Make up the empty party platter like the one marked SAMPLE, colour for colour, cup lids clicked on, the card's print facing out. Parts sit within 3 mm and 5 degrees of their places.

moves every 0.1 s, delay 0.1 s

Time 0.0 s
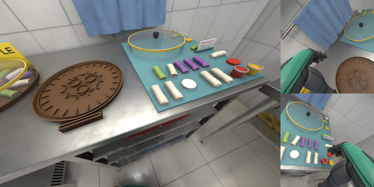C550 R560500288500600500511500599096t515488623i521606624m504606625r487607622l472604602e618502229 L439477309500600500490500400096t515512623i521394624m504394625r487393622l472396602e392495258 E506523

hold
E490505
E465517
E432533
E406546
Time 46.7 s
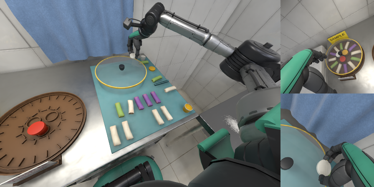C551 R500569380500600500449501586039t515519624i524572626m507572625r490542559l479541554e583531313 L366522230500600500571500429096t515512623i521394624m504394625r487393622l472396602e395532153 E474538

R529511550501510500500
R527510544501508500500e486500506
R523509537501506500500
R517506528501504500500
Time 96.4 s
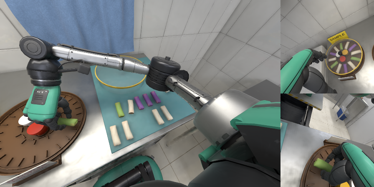C552 R443585283500600501493501400009t515530624i515565625m507545563r490543556l478541551e523548312 L366522230500600500571500429096t515512623i521394624m504394625r487393622l472396602e395532153 E474538

hold
hold
R500505500500499500500
R500511500
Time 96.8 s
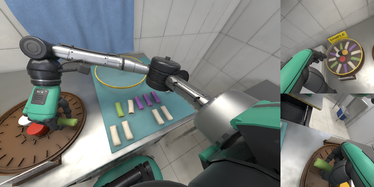C552 R443585283500600501492501400009t515530624i515565625m507545563r490543556l478541551e523548312 L366522230500600500571500429096t515512623i521394624m504394625r487393622l472396602e395532153 E474538

R501513500500499500500
R501511501
R500508501
R500505500t501510498i501490498
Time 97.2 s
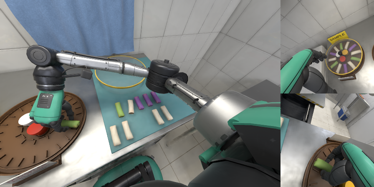C552 R443590283500600501494501400009t515530624i515565625m507545563r490543556l478541551e523551311 L366522230500600500571500429096t515512623i521394624m504394625r487393622l472396602e395532153 E474538

R500504499t500503499i500497499
R500503500t500499500i500501500
Rt500499500i500501500
Rt500498500i500502500
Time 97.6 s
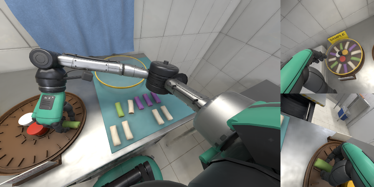C552 R443592283500600501494501400012t515529624i515566625m507545563r490543556l478541551e524551311 L366522230500600500571500429096t515512623i521394624m504394625r487393622l472396602e395532153 E474538

Rt500498500i500502500
Rt500498500i500502500
Rt500497500m500499503r500498502l500499501
Ri500501500m500499507r500499504l500499503
R501498500t500498500i500501500m500498507r500498507l501498506
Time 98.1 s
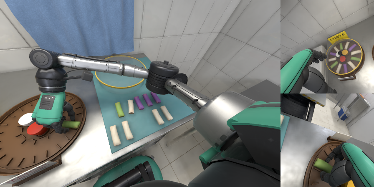C552 R443592283500600501494501400015t515526624i515569625m507544564r490543556l478541551e523551311 L366522230500600500571500429096t515512623i521394624m504394625r487393622l472396602e395532153 E474538

R501490500m499500506l500500504
R501482500t500499500m499500504r500500504l500500502e501490503
R507480503500503500500r500500502l500500502e508490506
R515483506500507500500t500498500i500501500m500500502r500500502e519494509
